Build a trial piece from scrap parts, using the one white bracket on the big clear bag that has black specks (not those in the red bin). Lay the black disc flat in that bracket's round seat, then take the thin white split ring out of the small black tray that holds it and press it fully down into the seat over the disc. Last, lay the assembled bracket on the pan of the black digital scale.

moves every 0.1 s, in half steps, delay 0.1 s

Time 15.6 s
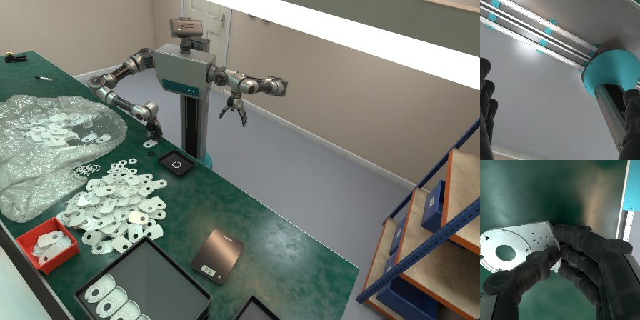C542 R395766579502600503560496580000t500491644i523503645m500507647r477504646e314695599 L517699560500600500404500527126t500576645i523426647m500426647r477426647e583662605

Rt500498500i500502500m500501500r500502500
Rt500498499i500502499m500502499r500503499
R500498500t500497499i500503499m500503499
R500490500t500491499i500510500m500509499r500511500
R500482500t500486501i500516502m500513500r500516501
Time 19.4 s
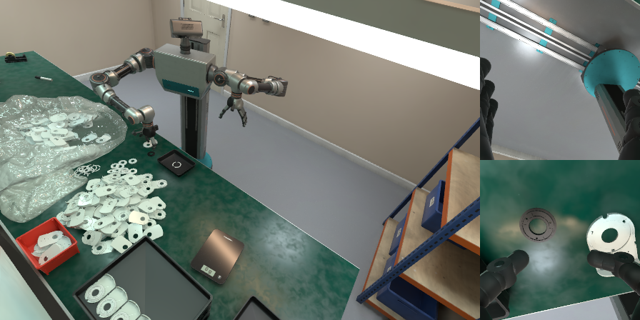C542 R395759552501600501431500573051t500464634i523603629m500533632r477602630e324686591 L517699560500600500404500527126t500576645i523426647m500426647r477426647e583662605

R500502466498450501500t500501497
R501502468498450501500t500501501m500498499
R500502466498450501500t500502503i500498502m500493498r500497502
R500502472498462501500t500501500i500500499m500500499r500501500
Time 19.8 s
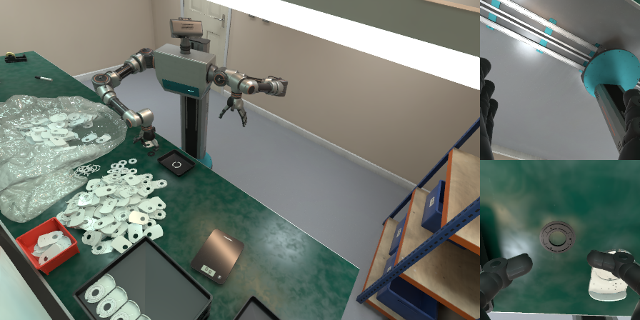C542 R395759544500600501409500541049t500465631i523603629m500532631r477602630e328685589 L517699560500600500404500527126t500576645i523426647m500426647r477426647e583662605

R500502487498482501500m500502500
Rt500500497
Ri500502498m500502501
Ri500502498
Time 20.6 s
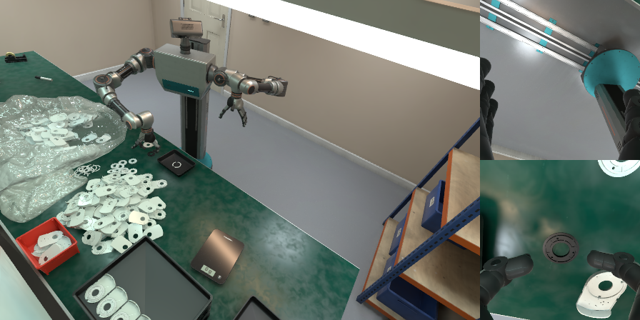C542 R396764545499600500404499527049t500466630i523598633m500533632r477602629e328688589 L517699560500600500404500527126t500576645i523426647m500426647r477426647e583662605

R502536510
R500528506i500503498
R501516502
Ri500504496
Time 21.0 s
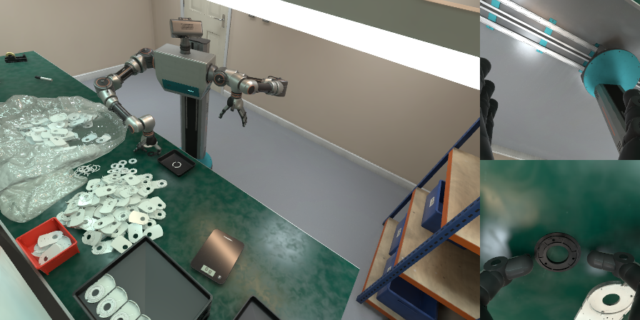C542 R396770547500600500403500525049t500466630i523598633m500533632r477602629e328691590 L517699560500600500404500527126t500576645i523426647m500426647r477426647e583662605

R500504500
Ri500503497
Ri500503497
Rt500505500m500494500
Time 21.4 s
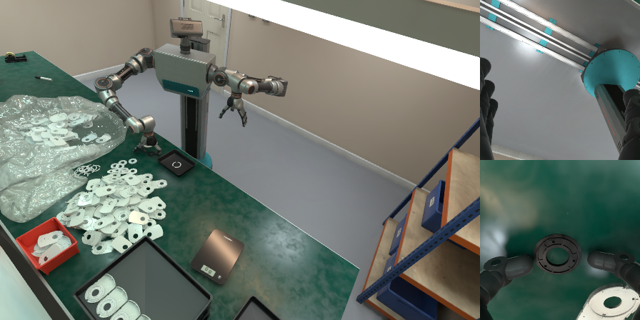C542 R396771547500600500403500525049t500466630i523601630m500533631r477602629e328691590 L517699560500600500404500527126t500576645i523426647m500426647r477426647e583662605

hold
hold
Rm500495500
Rt500506499m500495500
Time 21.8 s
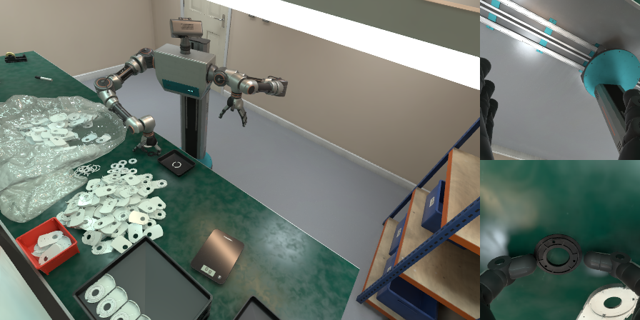C542 R396771547500600500403500525041t500470630i523602629m500529631r477602629e328691590 L517699560500600500404500527126t500576645i523426647m500426647r477426647e583662605

Rm500495500 L500500500
Rt500502500m500498500
Rt500501499i500500501m500496499r500499501
Rt500503498i500497503m500494498r500495505
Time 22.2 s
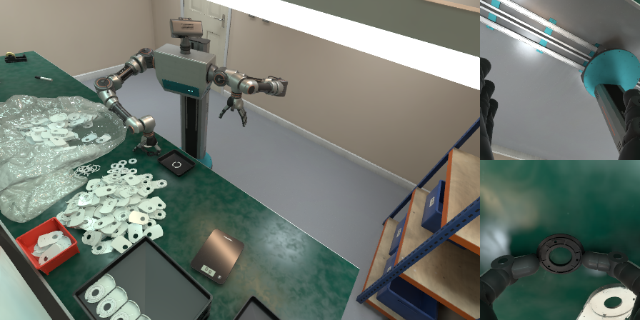C542 R396771547500600500403500525038t500472630i523603629m500527631r477602629e328691590 L517699560500600500404500527126t500576645i523426647m500426647r477426647e583662605

Ri500494505r500494505
R500498500i500494505m500494498r500494505
R500490500i500494505r500494505
R500482500i500494505r500494505
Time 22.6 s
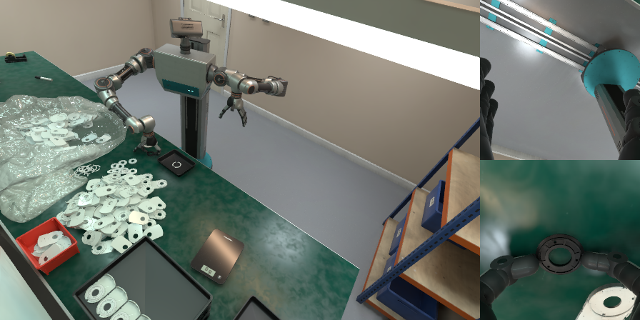C542 R396770547500600500403500525038t500471629i523597634m500527631r477597634e328691590 L517699560500600500404500527126t500576645i523426647m500426647r477426647e583662605

R500474500i500494505r500494505
R500470500i500493505r500496503
R500470500
R500478500i500498501
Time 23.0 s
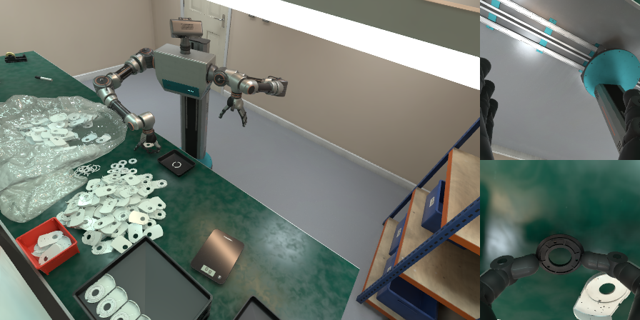C542 R396764547500600500403500525038t500471629i523590639m500527631r477592638e327687590 L517699560500600500404500527126t500576645i523426647m500426647r477426647e583662605

Ri500498501
R499498498
Ri500497502
hold
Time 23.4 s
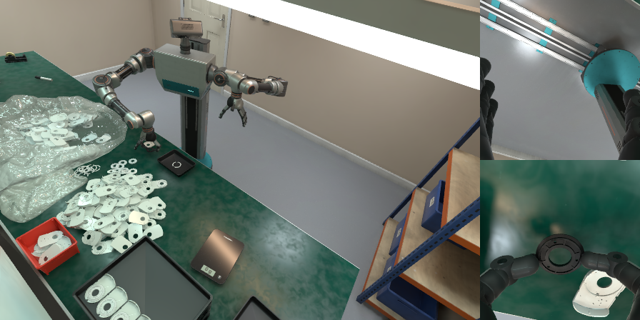C542 R396763547500600500403500525038t500471629i523588640m500527631r477591638e326687590 L517699560500600500404500527126t500576645i523426647m500426647r477426647e583662605

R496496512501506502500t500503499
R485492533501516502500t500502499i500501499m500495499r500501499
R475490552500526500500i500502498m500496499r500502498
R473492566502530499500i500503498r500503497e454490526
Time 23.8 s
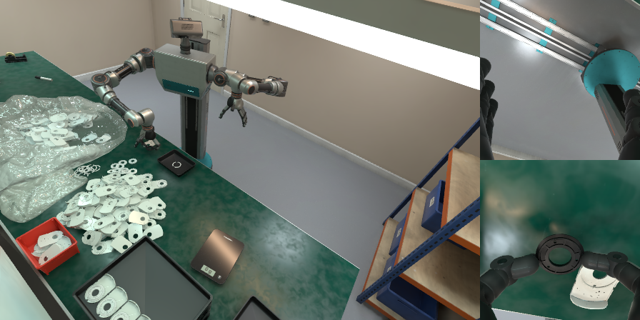C542 R393761553500600499406500535038t500471629i523587641m500527631r477592638e321686592 L517699560500600500404500527126t500576645i523426647m500426647r477426647e583663605

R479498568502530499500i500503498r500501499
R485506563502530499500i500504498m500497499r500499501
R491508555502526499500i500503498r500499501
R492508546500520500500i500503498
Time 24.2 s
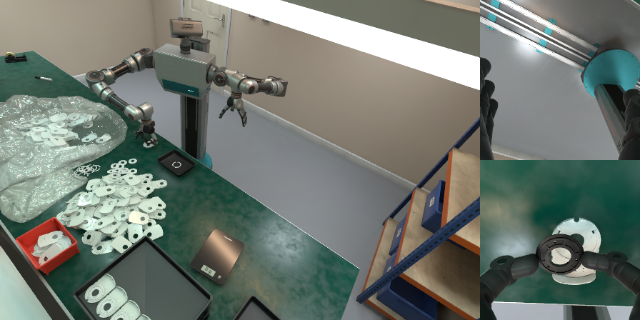C542 R389762567500600500416501555038t500471629i523591638m500527631r477592637e314686597 L517699560500600500404500527126t500576645i523426647m500426647r477426647e583663605

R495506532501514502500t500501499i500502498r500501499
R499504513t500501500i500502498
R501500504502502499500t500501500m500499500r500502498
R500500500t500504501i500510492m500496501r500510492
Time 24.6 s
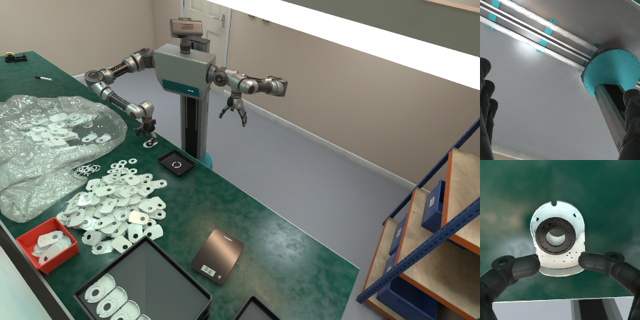C542 R388763571500600500420500560034t500473629i523593636m500524630r477593637e312686599 L517699560500600500404500527126t500576645i523426647m500426647r477426647e583662605

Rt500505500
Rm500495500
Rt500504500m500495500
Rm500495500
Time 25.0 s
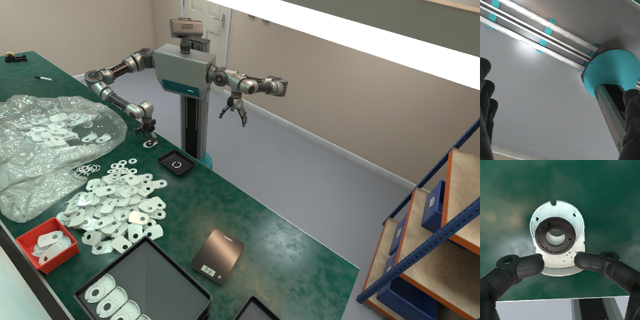C542 R388763571500600500420500560024t500477629i523602629m500519631r477602629e312686599 L517699560500600500404500527126t500576645i523426647m500426647r477426647e583662605

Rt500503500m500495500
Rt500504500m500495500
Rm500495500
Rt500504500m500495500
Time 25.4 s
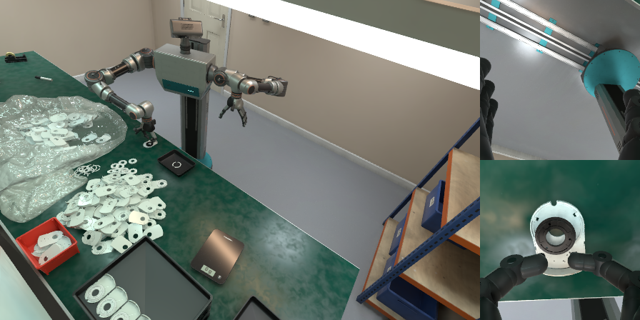C542 R388763571500600500420500560015t500481630i523602629m500513631r477602629e312686599 L517699560500600500404500527126t500576645i523426647m500426647r477426647e583662605

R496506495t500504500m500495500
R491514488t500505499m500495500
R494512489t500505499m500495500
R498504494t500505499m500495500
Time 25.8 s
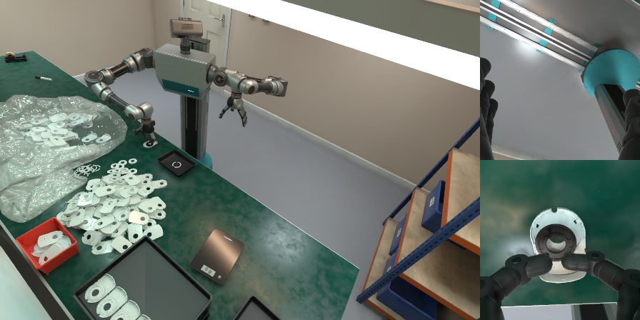C542 R387764569500600500420500560005t500485629i523602629m500508631r477602629e312687599 L517699560500600500404500527126t500576645i523426647m500426647r477426647e583662605

Rt500505500
Rt500501500m500505500
Rt500494500m500512500
Rt500487501m500517500
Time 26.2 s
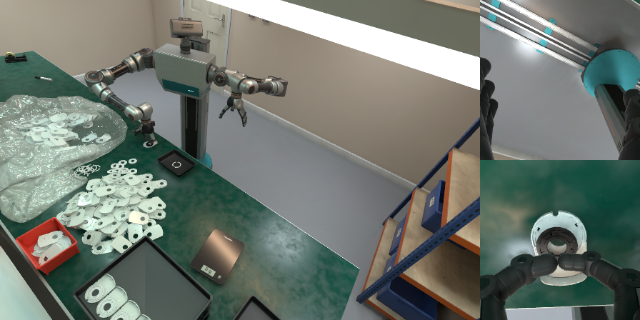C542 R387764569500600500420500560005t500487629i523602629m500510631r477602629e312687599 L517699560500600500404500527126t500576645i523426647m500426647r477426647e583662605

Rt500483500m500518500
Rt500482501m500518500
Rm500512501
hold
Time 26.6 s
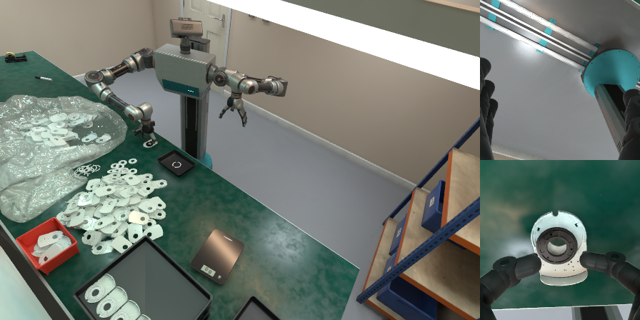C542 R387764569500600500420500560043t500469630i523602629m500530631r477602629e312687599 L517699560500600500404500527126t500576645i523426647m500426647r477426647e583662605

hold
R500502500t500498500m500501500
R503510501500498500500
R506520500500494500500
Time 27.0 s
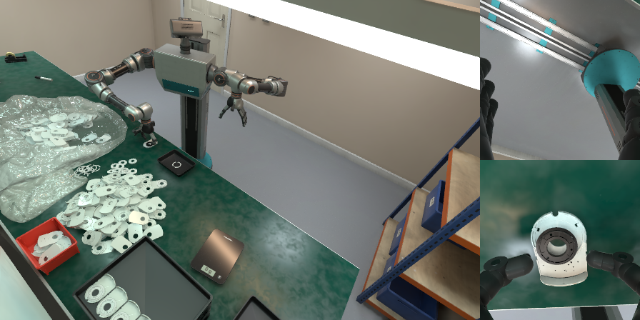C542 R387765569500600500420500560049t500466630i523602629m500532632r477602629e312688599 L517699560500600500404500527126t500576645i523426647m500426647r477426647e583662605

R504522500500494500500
R502520499500496500500
R500514500
hold
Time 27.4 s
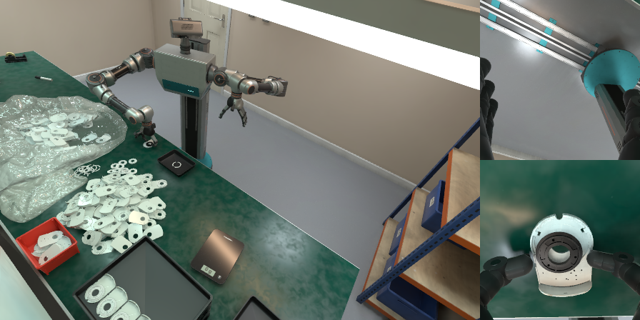C542 R388769569500600500418500557049t500466630i523602629m500532631r477602629e313690599 L517699560500600500404500527126t500576645i523426647m500426647r477426647e583662605

hold
Rt500502499m500499500
Rt500505499m500496500
hold
Rt500499500m500495499
Rm500495500
